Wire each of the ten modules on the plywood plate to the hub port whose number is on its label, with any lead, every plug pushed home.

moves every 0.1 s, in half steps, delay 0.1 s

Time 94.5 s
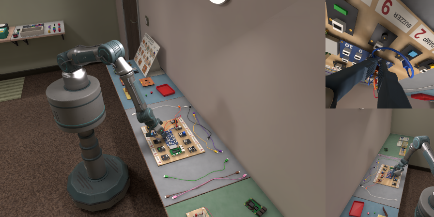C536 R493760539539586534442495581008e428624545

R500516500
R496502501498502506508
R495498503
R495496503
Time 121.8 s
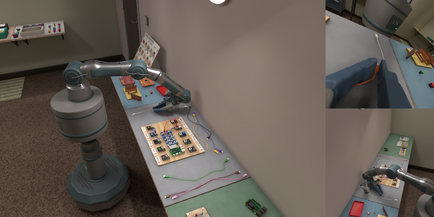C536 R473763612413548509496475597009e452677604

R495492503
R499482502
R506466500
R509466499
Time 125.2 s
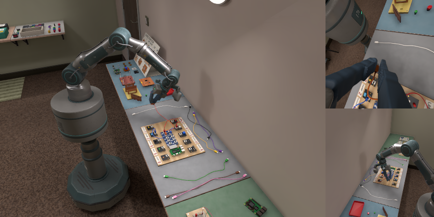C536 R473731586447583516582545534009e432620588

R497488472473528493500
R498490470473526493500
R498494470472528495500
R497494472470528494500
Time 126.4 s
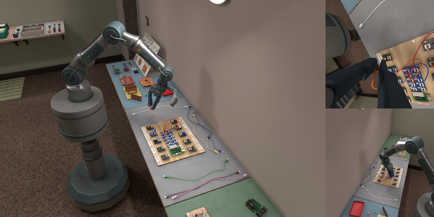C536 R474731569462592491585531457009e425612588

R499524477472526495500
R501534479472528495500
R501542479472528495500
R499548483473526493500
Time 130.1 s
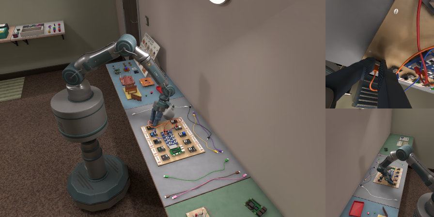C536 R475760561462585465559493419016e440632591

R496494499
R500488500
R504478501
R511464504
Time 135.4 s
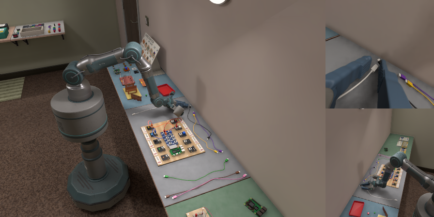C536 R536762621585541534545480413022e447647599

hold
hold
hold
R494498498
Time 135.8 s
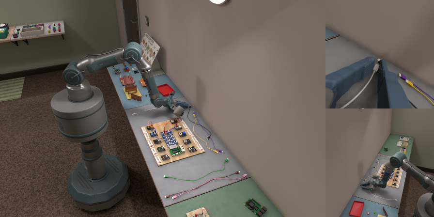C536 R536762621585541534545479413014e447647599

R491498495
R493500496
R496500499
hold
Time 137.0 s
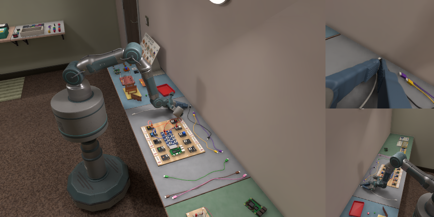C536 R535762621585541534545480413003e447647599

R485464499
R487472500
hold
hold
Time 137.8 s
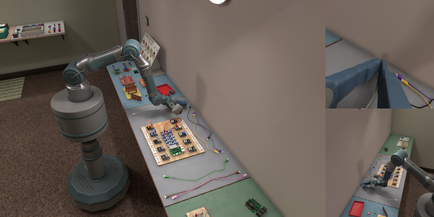C536 R534757620585541534545479413002e445642599

R500494494
R500494494
hold
hold
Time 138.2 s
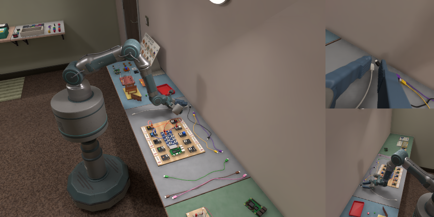C536 R534757619585541534545479413022e445642598

hold
hold
hold
hold
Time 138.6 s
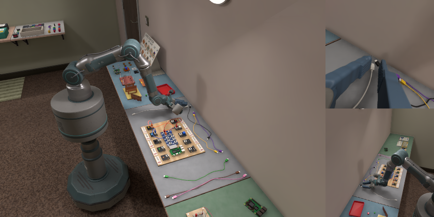C536 R534757619585541534545479413022e445642598

R500498500502498501497
R508504507503486499500
R515512511504476499494
R513516511503480499500
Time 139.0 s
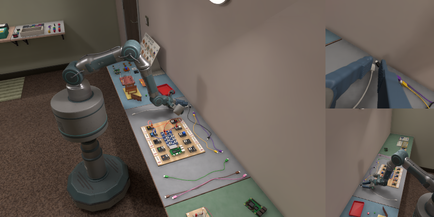C536 R535758620583540539549480416016e445643597

R504514506
R497510508
R497510508500498500500
R499508504
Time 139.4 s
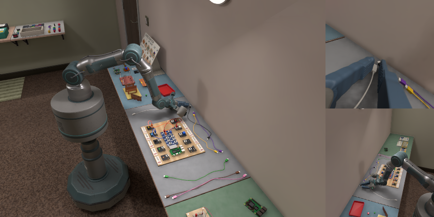C536 R537761622580540544555480419015e447648595

R500504500
R498502499
hold
hold
hold
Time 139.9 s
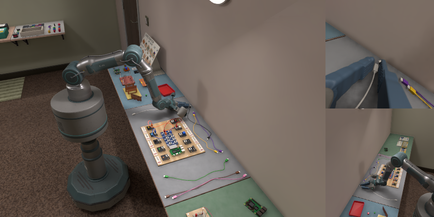C536 R537762622580540545555481419015e448649595

R498502499500502500492
hold
hold
hold
hold
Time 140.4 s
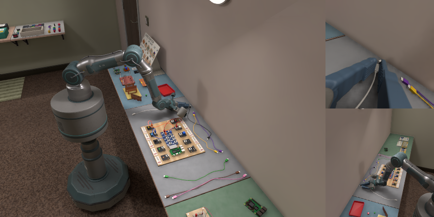C536 R537763622580540545555481419009e448650595

hold
R497496501
R497490501
R494478498
R489464494
R488464492
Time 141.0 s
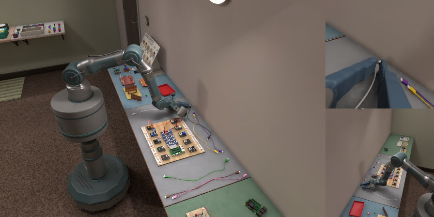C536 R537761622580540545555481419009e447648595

hold
hold
R497498501
hold
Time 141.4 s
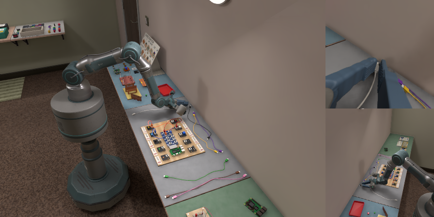C536 R536757621580540544555481419009e446644594

hold
hold
R496482494496500505500
R494468485494502511500
R492448468490502518500
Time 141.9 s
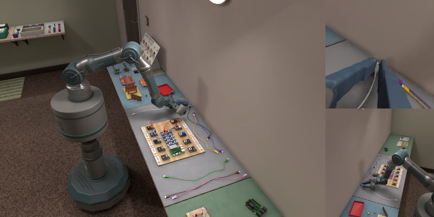C536 R535757621580541544555481419009e445643594

R488446454487504525500
R483438431483504530500
R477438418482504534500
R471440406482504534500
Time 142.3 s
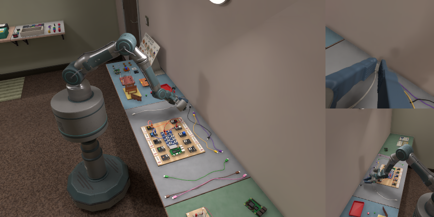C536 R533747612573556539556483419009e438629592

R468446401481506532500
R464456401482506530500
R460460404484506528500
R453468402483506530500
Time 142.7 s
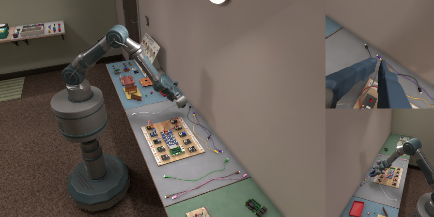C536 R528736593560575528557485419009e428616586

R447474400483504532500
R442482402482504534500
R438492403482506536500
R437500411479506537500
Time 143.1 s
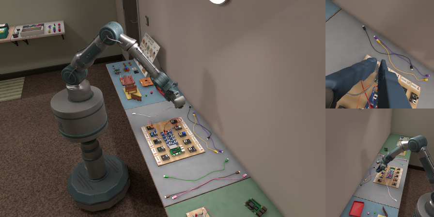C536 R519731573544588518557488419009e422610581

R440508421479506537500
R450518435478506539500
R457524447480506540500
R467530461480506540500
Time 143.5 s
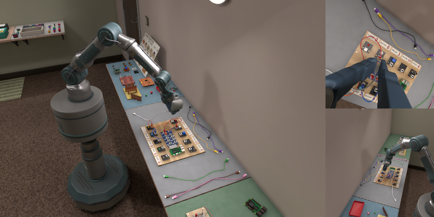C536 R508733557522598504556491418009e422611578

R474534470479506537500
R482538479479506537500
R489540488479506537500
R494542492480506535500
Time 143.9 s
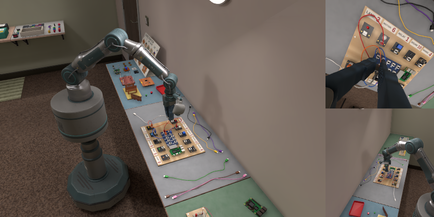C536 R503739550496599490555494416009e430621578

R497542495483506532500
R497540495485504527500
R499536496488504523500
R499530497490502516500
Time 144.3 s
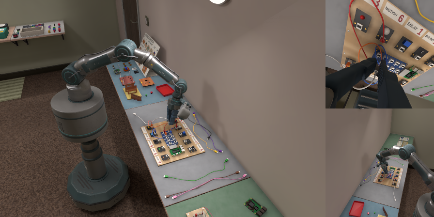C536 R503748549474594479552495415009e441637580

R499522497494502511500
R497512497496500505500
R496504499
hold
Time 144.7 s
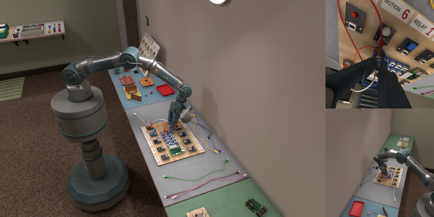C536 R504753548465590475552496414009e445647581

hold
hold
R509504505
R516512508499502502500
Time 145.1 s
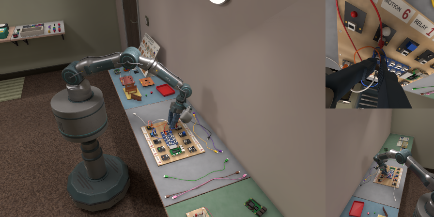C536 R504753548465590475552496415009e445647581

R516518508
R507518504
R497510501
R490504499
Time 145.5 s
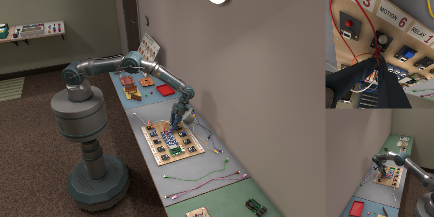C536 R507757550464590475551496414009e447654582

R485498495
R481498494
R485496495
hold
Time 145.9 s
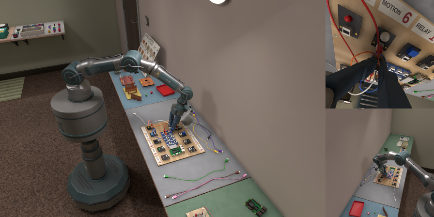C536 R504758549464590475551496414009e447652582

R496496499
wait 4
R496498501
R496500501
R497502501
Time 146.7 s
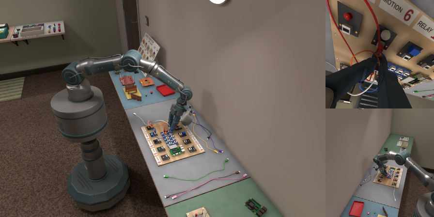C536 R504758548464590475551496414009e446652581

R497502501
R497502501
R496502499
R495504496500500500495
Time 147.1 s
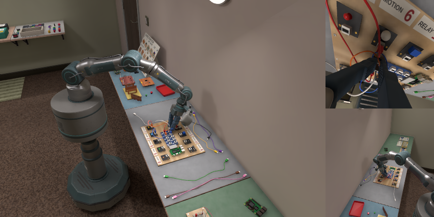C536 R504758549464590474551496414009e447652581

R495508496
R494512498498500499500
R492516499495500496500
R491518501493500496500
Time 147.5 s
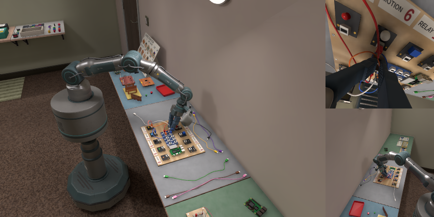C536 R504759548464590474551495414008e447653581

R489522501495500496500
R489524501
R491520501500500500500
R491518501
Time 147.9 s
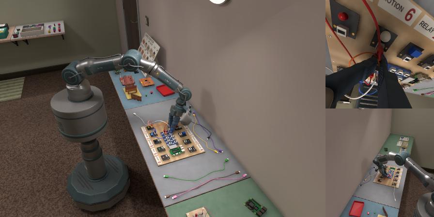C536 R504760548466589470551491414008e447652582

hold
hold
R494508500
R498500499503500499510
R498498499503500499508
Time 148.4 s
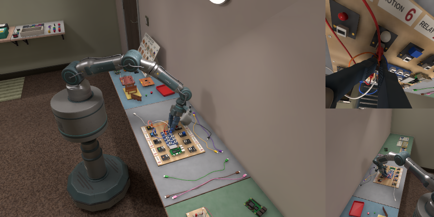C536 R504760548465589470551491415008e447652583

R498498499501500498500
hold
R498498499
R500492500
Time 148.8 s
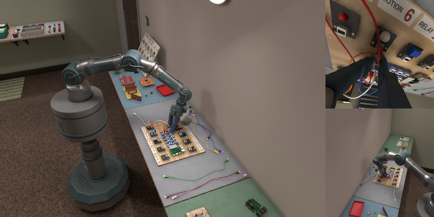C536 R504760548466589470551491414016e447652582

R504482501
R509464503
R515448507502498501506
R511434510509492499500
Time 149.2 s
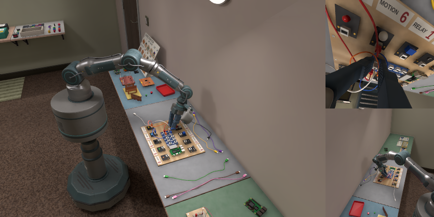C536 R506756549466589471551491414016e446651583

R504426512516486497500
R496422513523480493500
R487426521530476493500
R479436525532474494500
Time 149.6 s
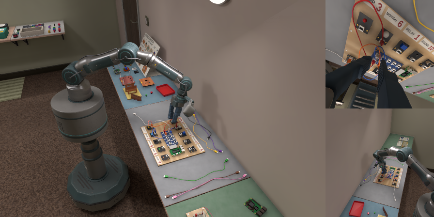C536 R507742551471593478560500420022e443641582

R475444525532474494500
R472454526532476494500
R469460530532476494500
R466466531529474495500
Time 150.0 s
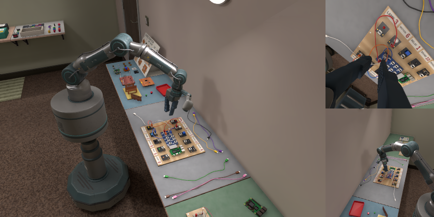C536 R502731557478597494574513434022e435627581

R465470530529474495500
R462474532532474494500
R460478531532476494500
R458482532532476494500
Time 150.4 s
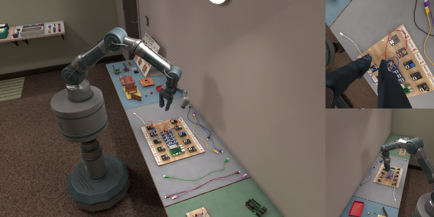C536 R495726563481598511585522452022e428618579

R459484535532474494500
R457488534532474494500
R458492532531474496500
R455496533531474496500
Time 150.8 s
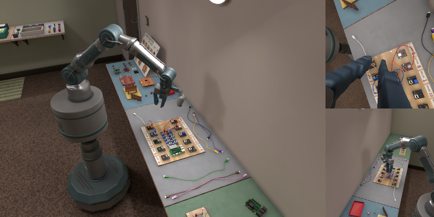C536 R487724569482594528593526473022e423613577

R455498533532474494500
R452502535532476494500
R451504534532476494500
R451508534531474496500
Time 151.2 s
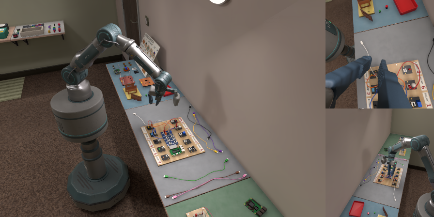C536 R479724576479587544597525496022e421611575

R452510535532474494500
R451516534532474494500
R451518534530474493500
R451520534529474495500
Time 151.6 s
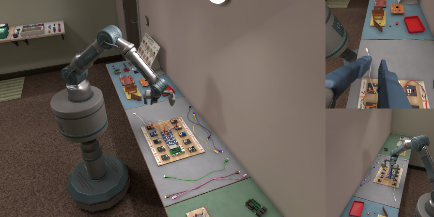C536 R470728583473578557596520518022e421613572

R450524536531474496500
R448530535531474496500
R449532533532474494500
R449536533532476494500
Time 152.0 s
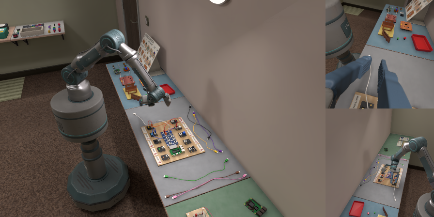C536 R460733590464566566592510539022e425618570

R451542534530476493500
R450548536529474495500
R450552536529474495500
R453556533529476495500
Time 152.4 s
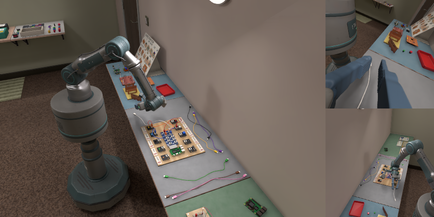C536 R450742597454553572583497555022e431627569

R459556528525480494500
R467552523521482494500
R475546519516486497500
R481534513511490498500
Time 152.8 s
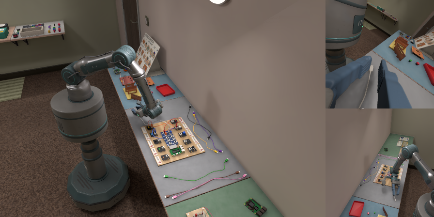C536 R443754602446542573574483565022e438640569

R487524508507494498500
R492510504
hold
hold
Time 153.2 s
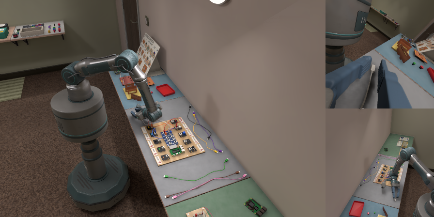C536 R441758603443539572572480567022e441646569

hold
R492508504498498499493
R487518506
R485520506500498500500
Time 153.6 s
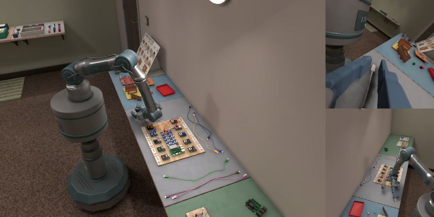C536 R441759604443540572571480567022e441646569

R491514503
R493508502
R496506501
hold
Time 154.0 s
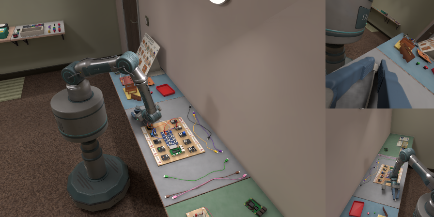C536 R439762605443540572571480568015e442649569

R498502499
hold
R497502501498500499493
hold
R497502501501498498500
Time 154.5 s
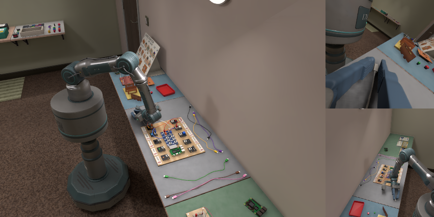C536 R439763605442540571571481568011e442650569

hold
R498496499
R498490499500500500497
R501480498
